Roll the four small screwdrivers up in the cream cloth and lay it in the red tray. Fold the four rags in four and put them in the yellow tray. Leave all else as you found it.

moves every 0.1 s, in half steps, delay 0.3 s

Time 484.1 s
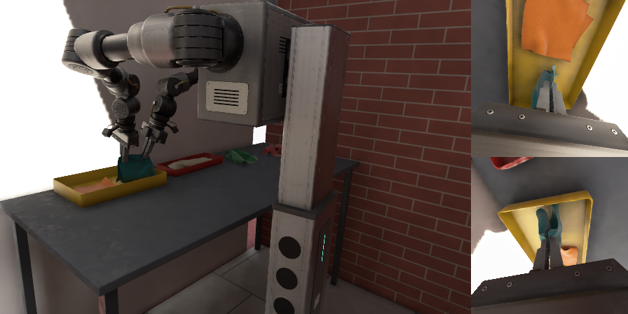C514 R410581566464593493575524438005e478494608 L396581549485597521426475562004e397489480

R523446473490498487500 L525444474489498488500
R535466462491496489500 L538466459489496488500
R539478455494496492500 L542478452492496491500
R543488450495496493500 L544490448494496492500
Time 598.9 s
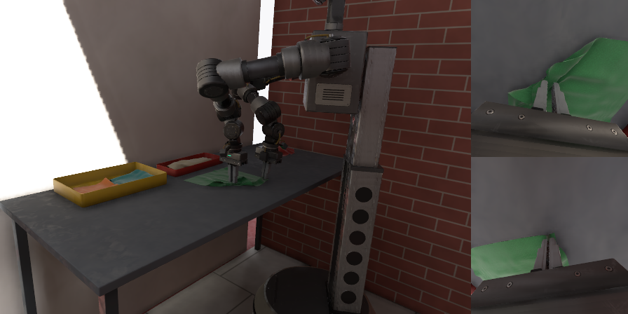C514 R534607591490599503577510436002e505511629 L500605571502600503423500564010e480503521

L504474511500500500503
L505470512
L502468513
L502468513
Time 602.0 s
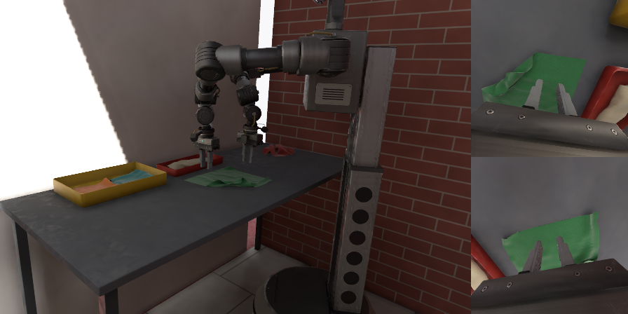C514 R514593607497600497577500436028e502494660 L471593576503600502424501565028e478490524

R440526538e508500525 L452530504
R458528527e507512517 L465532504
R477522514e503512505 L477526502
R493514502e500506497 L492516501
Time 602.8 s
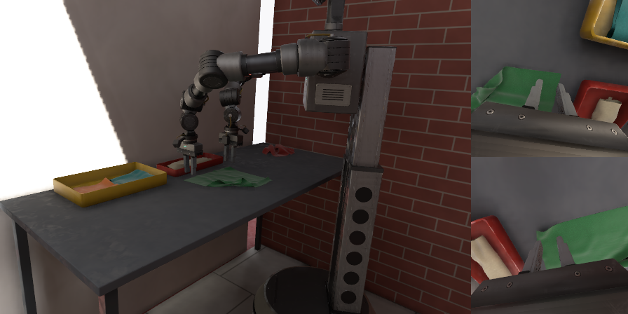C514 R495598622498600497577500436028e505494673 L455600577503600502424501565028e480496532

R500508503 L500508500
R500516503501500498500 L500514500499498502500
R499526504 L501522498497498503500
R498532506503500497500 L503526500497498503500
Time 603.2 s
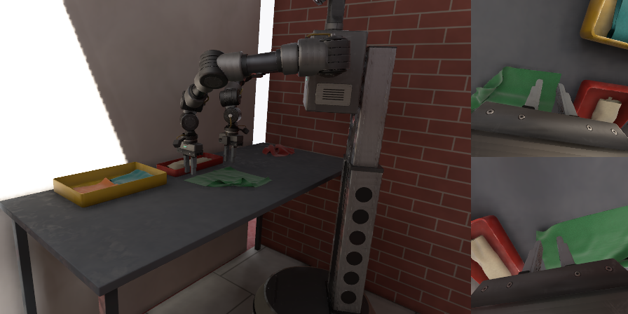C514 R495598621497600497577500436028e505494673 L455600577503600502424501564028e480496532

R499536507504500498500 L503530500497498503500
R499534507504500498500 L500528500497498503500
R499526504 L500522500
R497516503 L500514500500498503500
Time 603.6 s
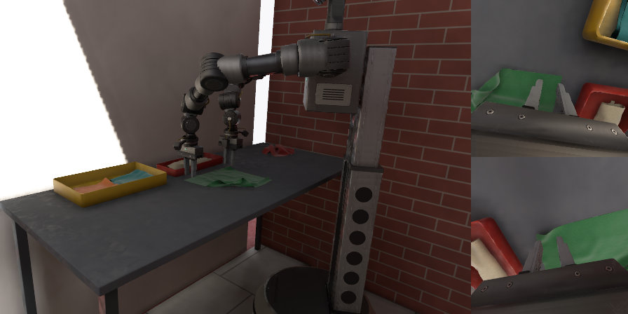C514 R495603622499600498577500436028e505497672 L455604577502600501423500564028e481498533

L500506500
hold
hold
L500502500
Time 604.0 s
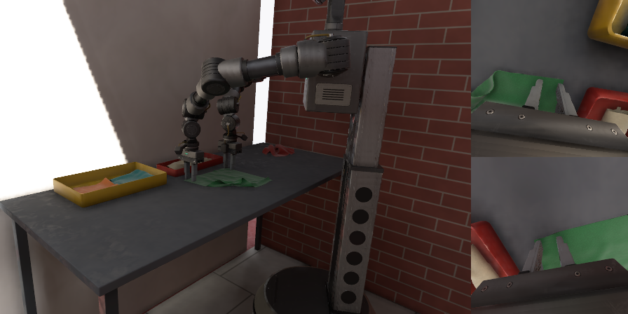C514 R494608623499600500577501436028e505501670 L455608577500600500422500563028e482502535

hold
R502504501
L500504500
R501506498 L500506500
R501506498501500498497 L502508501
R500508500501500498494 L500508500500500500494
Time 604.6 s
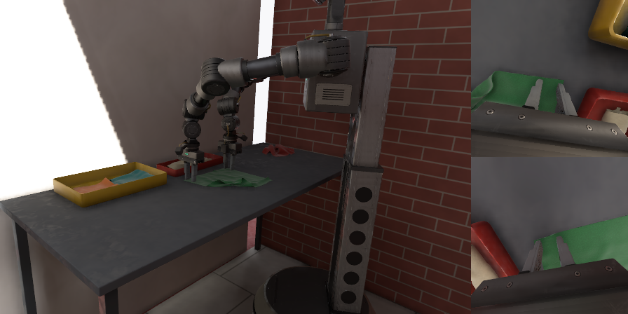C514 R494608624499600500577501436028e506501670 L455608577499600500422499562028e482502534

R500508500
hold
hold
R499508502500500500495 L500508500500502500495
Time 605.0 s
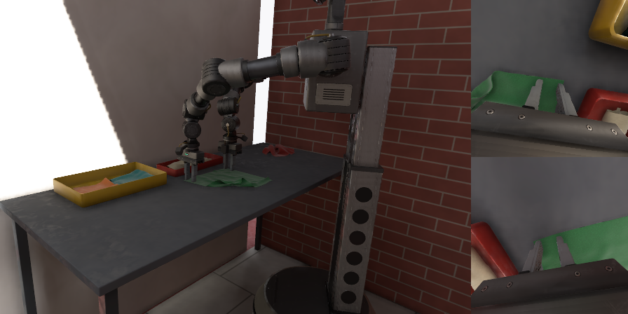C514 R495608623500600501577500436025e505501670 L455608577499600500422499562028e482502535

hold
R499506502 L500508500500500500500
hold
R499508502500500500494 L500506500500500500495
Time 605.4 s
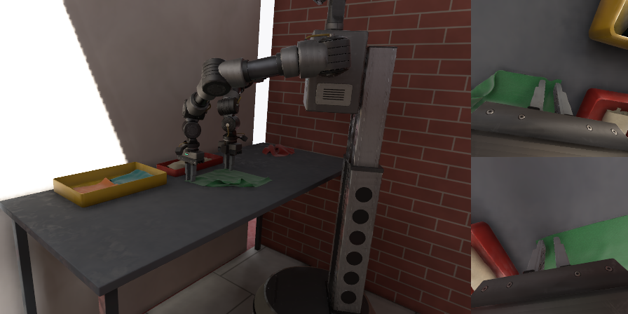C514 R495608623500600500577500436018e505501670 L455608577499600500422499562018e482502535

hold
R499506502 L500508500
hold
R499506502500500500494 L500508500500500500494
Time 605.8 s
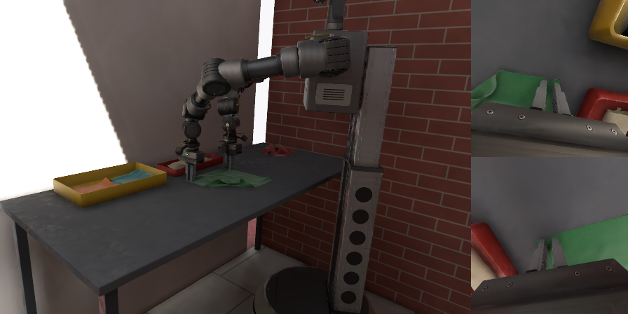C514 R495608623500600500577500436012e506501670 L455608577499600500422499563013e482502535

R499508502500500500494 L500508500500500500494
R497508500500500500495 L500508500498500499495
R499506502
hold
hold
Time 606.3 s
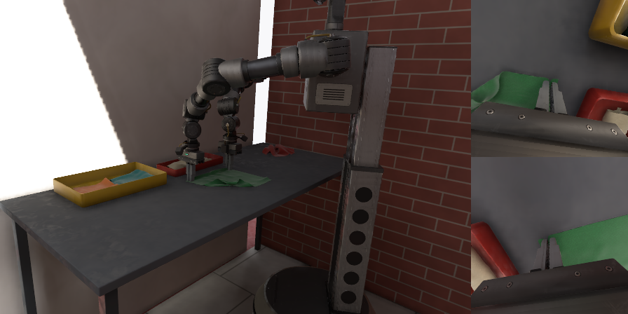C514 R495608623500600500577500436002e506501670 L456608577499600500422499563002e482502535

R499508502
L500506500
hold
R499506502 L500508500
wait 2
R500490500 L500492500501500498500
R500472500499500502500 L503474500
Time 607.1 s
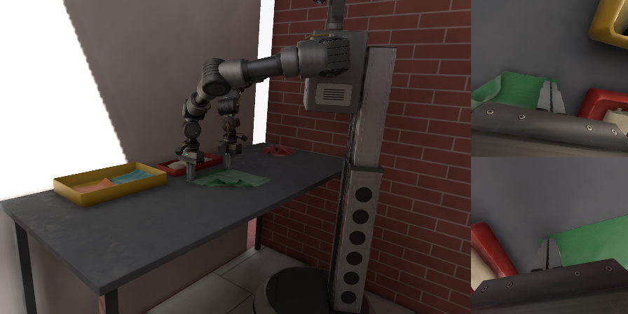C514 R495608623500600500577500436001e506501670 L455608577500600500422500563002e482502535

R500446497497500503500 L501446498504502498500
R503428497496500502500 L504428498504502498500
R500418497 L503418500504502498500
R499418502499500502500e498432514 L502420501503502497500
R495420503499500502500 L496420505
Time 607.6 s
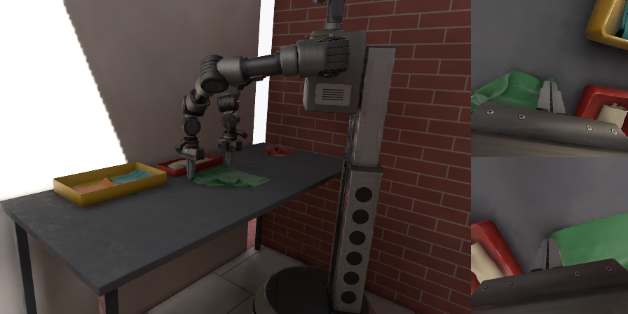C514 R495603623499600499577500436001e505498672 L456603577500600501422500563002e481498532

R492420506 L493420505
R491420508 L492420506e500440497
R492420509 L491420508e502438501
R491420508 L489418509e503440503
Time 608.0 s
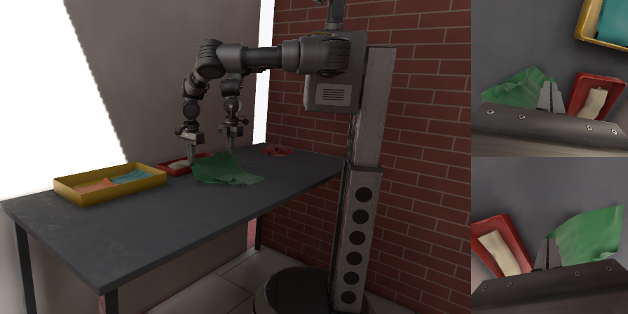C514 R494586623497600498577501436001e505485676 L456586577501600503423499564002e478486527

R488422511 L488420511e506442508
R484422513 L484424513
R481424516 L481424516
R477426517 L477426520
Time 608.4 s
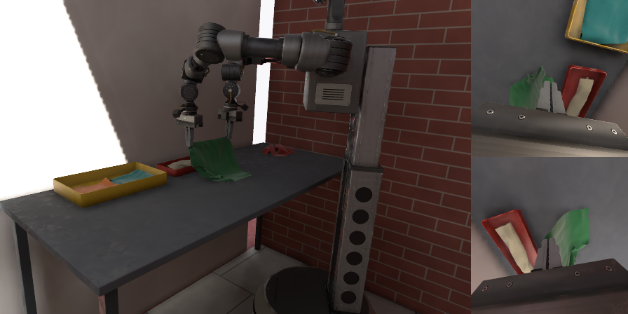C514 R492569625497600497577500436001e507472679 L454569578502600503423499564002e478474527

R473426522e521442513 L472426523
R469428524e522442511 L468428525
R469434526 L471434525
R475452520 L477450520
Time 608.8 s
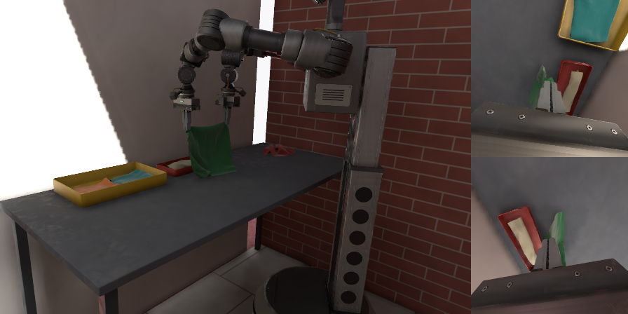C514 R489553628497600497577500436001e511461682 L450553581502600503423499564002e480464530

R487470512 L484470513500500500500
R493488505 L492488506
hold
hold
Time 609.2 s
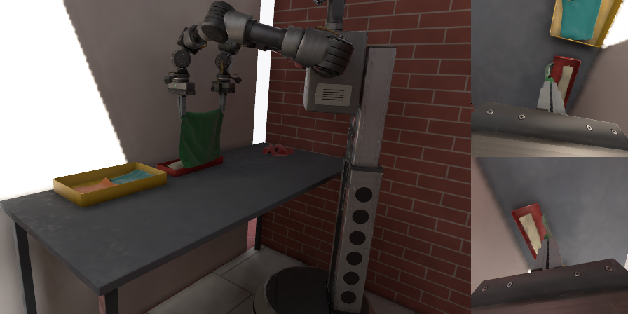C514 R483540633498600497577500436001e515451684 L445540586502600503423500564002e484457539

hold
hold
hold
hold
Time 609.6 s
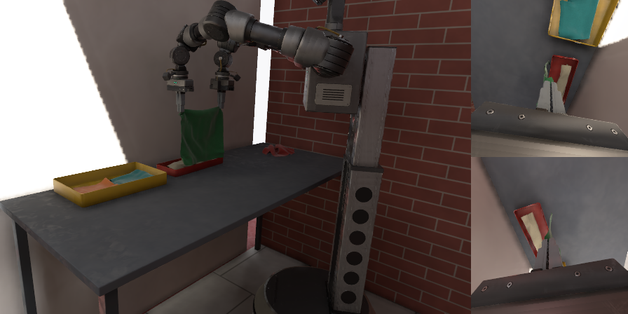C514 R482538633498600497577500436001e515450684 L444538587502600503423500564002e485457541

hold
hold
hold
hold
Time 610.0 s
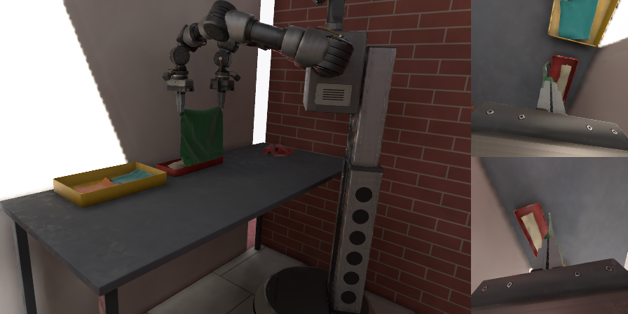C514 R482538634498600497577500436001e515450684 L444538587502600503423500564002e485457541

hold
hold
hold
hold
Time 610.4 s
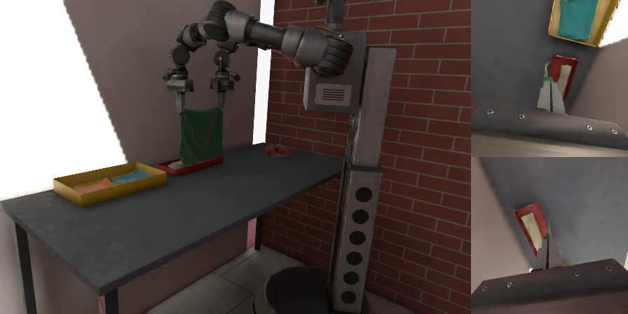C514 R482538634498600497577500436001e515450684 L444538587502600503423500564002e485457541

hold
hold
hold
hold
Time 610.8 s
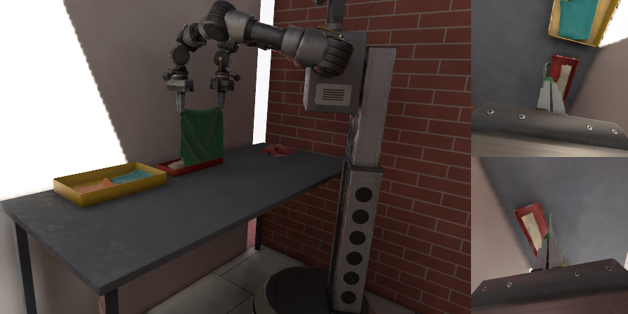C514 R482538634498600497577500436001e515450684 L444538587502600503423500564002e485457541

hold
hold
hold
hold
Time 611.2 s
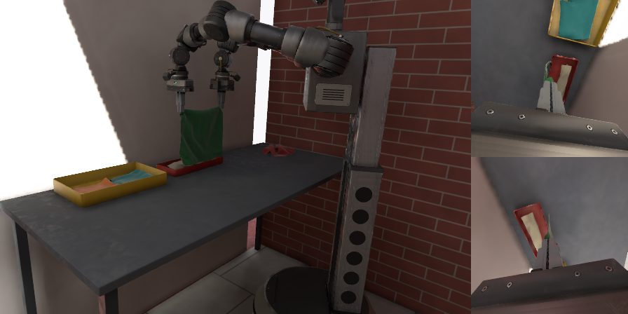C514 R482538634498600497577500436001e515450684 L444538587502600503423500564002e485457541

hold
hold
hold
hold
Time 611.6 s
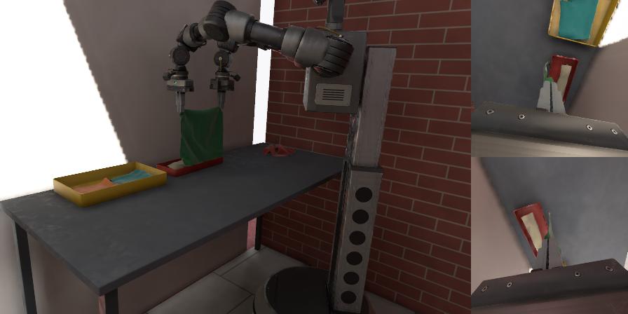C514 R482538634498600497577500436001e515450684 L444538587502600503423500564002e485457541

hold
R505510497 L504510495
R509520492 L509520492
R516532487 L515532486
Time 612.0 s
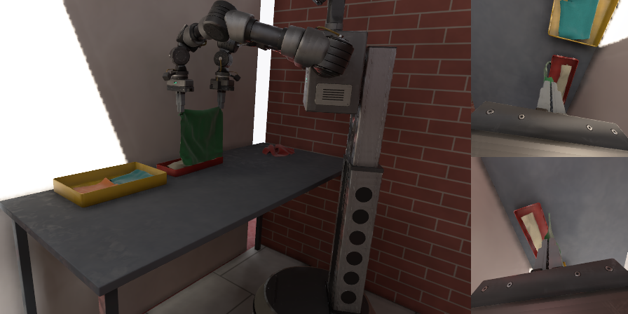C514 R482538634498600497577500436001e515450684 L444538587502600503423500564002e485457541

R520538483 L517538483
R524540478 L523540480
R528538477498500499500 L527538478
R531534476 L532534475
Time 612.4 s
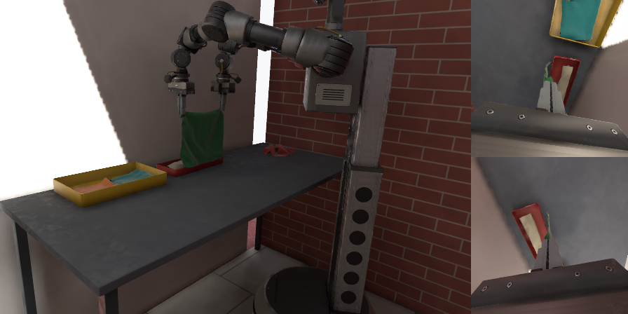C514 R484541632498600498577500436001e514452684 L445541586502600503423500564002e483458538

R533530473 L535530472
R535526472 L535524472
R536524470e489508480 L535524472
R535524472e488508477 L535526472
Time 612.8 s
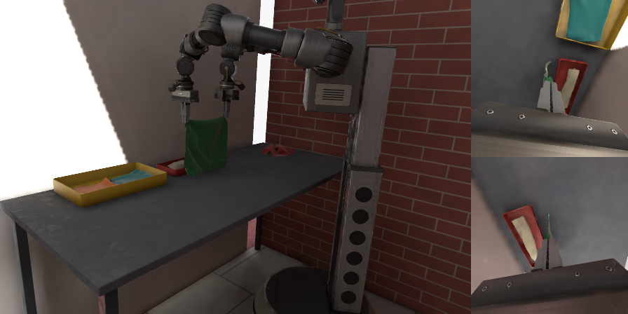C514 R490549627498600497577500436001e511458682 L451549581502600503423500564002e480462527

R533526473 L535528472
R533530473 L533530473
R532532475 L531530474
R531532474 L529532475
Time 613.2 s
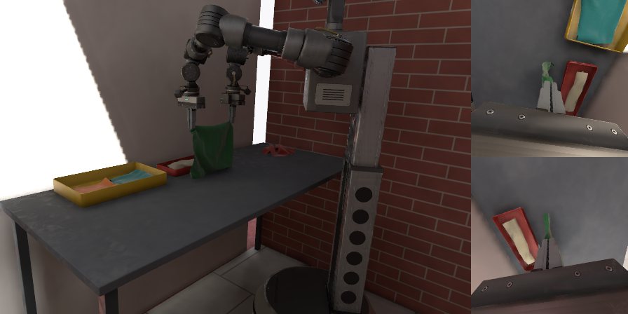C514 R496553622498600497577500436001e509460678 L457554576502600503423499564002e479464521

R532532475 L532532475
R531532476 L532532475e500510476
R531534476 L531534476
R529536475 L528536477
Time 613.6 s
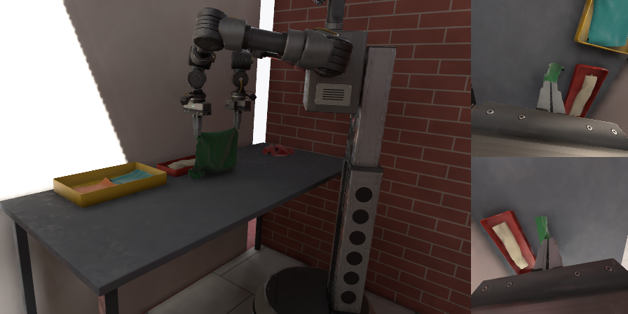C514 R503560616498600497577500436001e505466672 L464560570502600503423500564002e478469512

R528536477 L528536477
R527538478 L528538477
R525540480 L527540478
R525542480e491530471 L525542480
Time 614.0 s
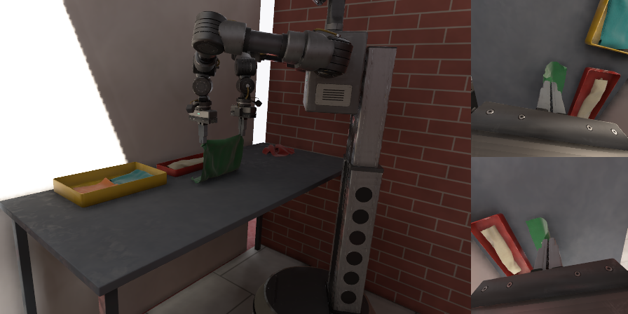C514 R508566612498600497577500436001e503471668 L470566565502600503423499564002e478471509

R524542481 L523540483
R521542481 L521542481
R523542483 L523542480
R517530486 L517532486
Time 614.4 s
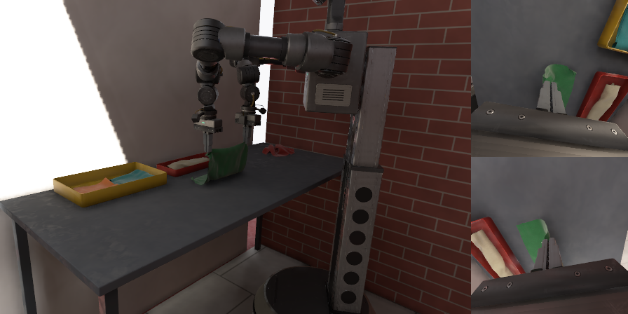C514 R514574607498600497577500436001e501478662 L475574561502600503423500564002e478476505

R511518491 L511520494
R505510497 L505510497
hold
hold
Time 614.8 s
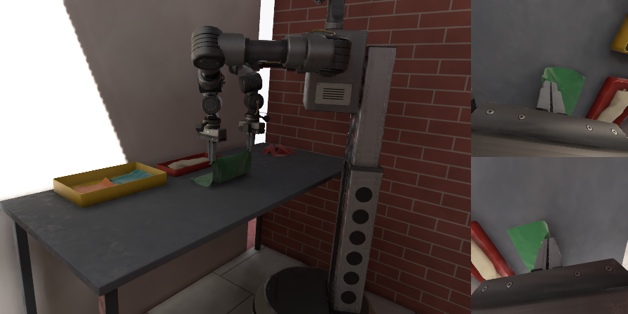C514 R518581604498600497577500436001e500485657 L479581557502600503423500564002e478482503

hold
hold
hold
hold
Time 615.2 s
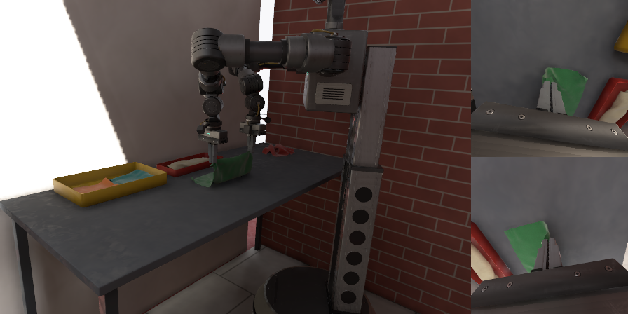C514 R518582604498600497577500436001e500486656 L480582557502600503423500564002e478483502

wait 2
R493504505 L495504506498500499500
R488508511 L488508511
R479512519497498497500 L482512518497500497500
R473516525 L478514523497498497500
R469516526497498497500 L473516525497498497500
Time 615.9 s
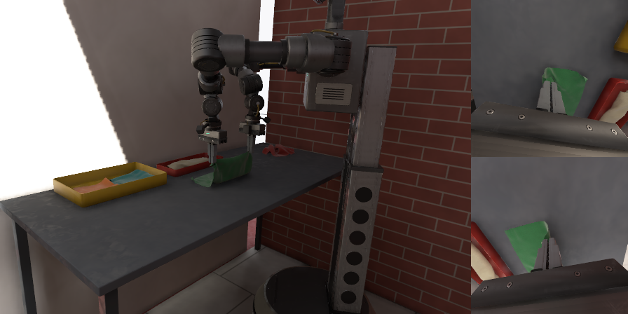C514 R517582604498600497577500436001e500486656 L479582557503600503423500564002e478483503

R472518526498498496500 L472518526498498496500
R472518523498498496500 L472520523498498496500
R472520523497498497500 L475520523497498497500
R472524523497498497500 L476522522497498497500
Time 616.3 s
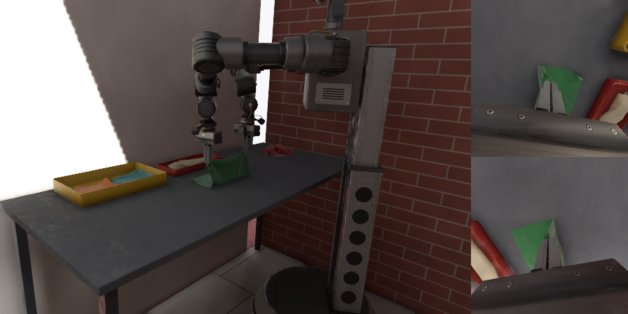C514 R512585609500600495577497437001e502487664 L474585562505600500423503563002e478484509

R473526525497498497500 L477526520497500497500
R475528523497498497500 L479528519497498497500
R477530520495500496500e507512517 L479530519497498497500
R479532519497500495500 L480532517497498497500
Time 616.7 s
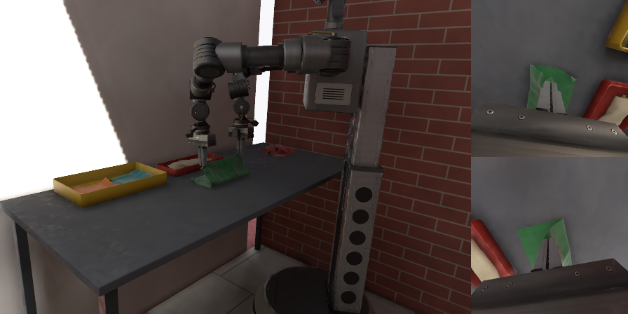C514 R507589614503600494578494438001e504490670 L469589567508600499422507562002e478487517

R480532517 L483534517498500496500
R484536515497498497500 L483534514497500497500
R485540514497498497500 L487538512497498497500
R487542512497500497500 L490542512497498497500
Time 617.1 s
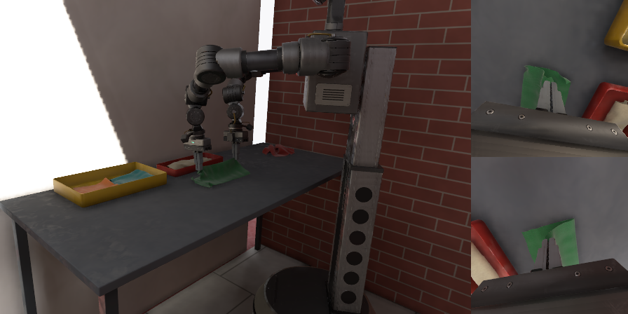C514 R502595618506599491578490439001e505493674 L465595570510599496422510561002e478492525

R489538509497500497500 L489540509
R493530508 L492530506498500499500
R496520505498500499500 L495520503
hold
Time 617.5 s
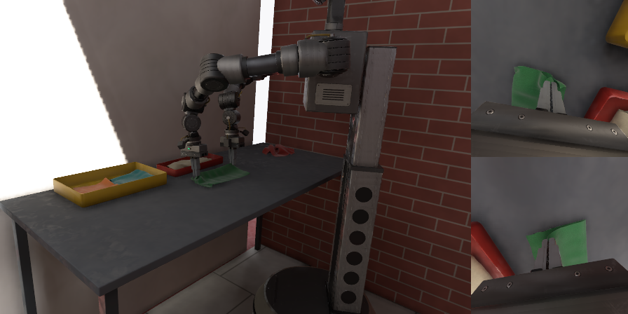C514 R499602621508599490578488439001e507498676 L462602573513599495422513561002e481498533

hold
hold
L500504500
hold
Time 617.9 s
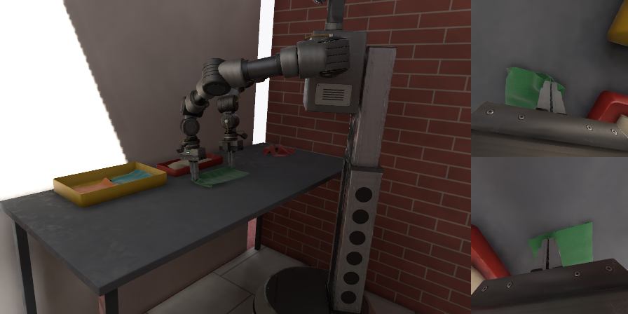C514 R498606621508599489578486439001e508501676 L461605574513599494422514561002e482502537

R500502500501500498510 L500504500500500497510
R498502499501500498505 L500504500500500497505
R497502500500500500505 L499506502500500500510
R496502502 L497504503
R489502509500500500514 L491504508502500501514
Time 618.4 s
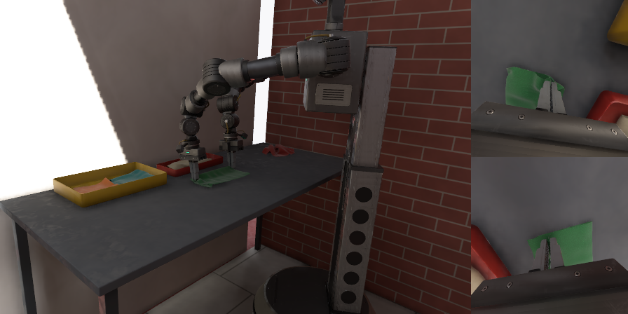C514 R498606621509599489578486439011e508501676 L461605574514599494422514561009e482502537

R480500517503500503500 L481502516503500503500
R477488520505500507503 L479490519505500507503
R483472514506498508500 L484472515506500508500e492466482
R488460505506494508504 L498458506506494508504
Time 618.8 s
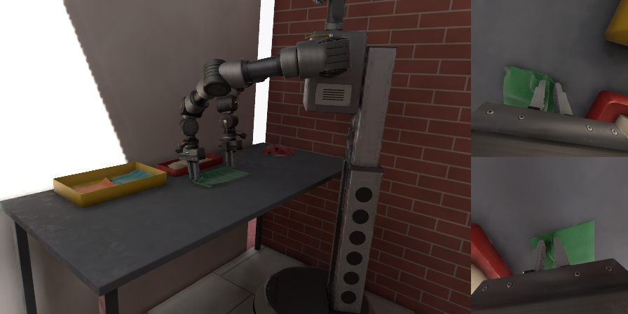C514 R497606622509599489578487439017e508501676 L460606575513599495422513561017e483503538

R490456497505488507500e491454495 L515456497505488507500
R491460492502484507505 L528460492505482504505
R491464492500482506500 L532464491505480504500
R491468492500478503504 L535464490503480503505
